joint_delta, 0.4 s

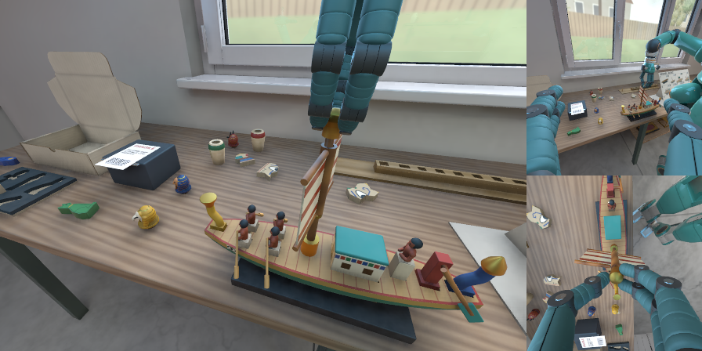R joints 109 69 -88 129 105 -75 -62, 339 -150 247, 0 3 -100, -79 62 2, 10, tips 0 -14 146, 12 15 147, -12 12 147. L joints 7 44 63 123 -52 90 -116, 278 354 433, 50 -86 -11, -86 -51 -1, 126, tips 0 75 145, 12 -74 147, -12 -74 147. Torso joints 479. Base. Head -20 33. Camera 192 -30 293, 79 -29 -55, -34 -94 0

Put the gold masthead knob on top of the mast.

R497499498501495502502490t500506498i500494498m500495498 B500500500
